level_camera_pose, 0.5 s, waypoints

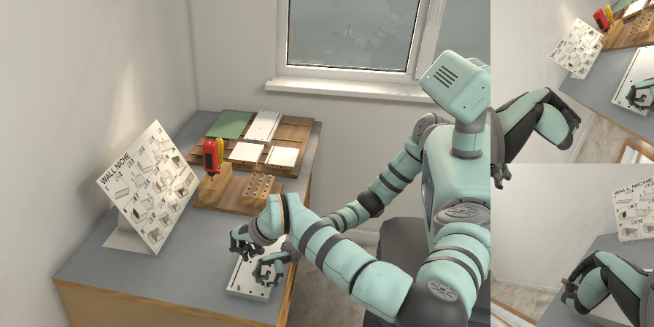R 36 854 753, -23 44 -87, -97 -11 20, 0, tips 14 30 90, 16 46 91, 5 37 57. L -10 648 653, 0 100 0, 82 0 -57, 0, tips 18 -37 68, 14 -41 105, 5 -36 62. Base. Camera 912, -1 52 85, 100 2 0
R509714438477544413403489520000t500500500i500500500m500500500 L498662413500600500582500443000t500500500i500500500m500500500 B500500500

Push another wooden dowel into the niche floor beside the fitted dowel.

R510713438470531410405497530001t500502499i500498499m500499499 L498662413500600500583500444000t500499500i500500501m500500501
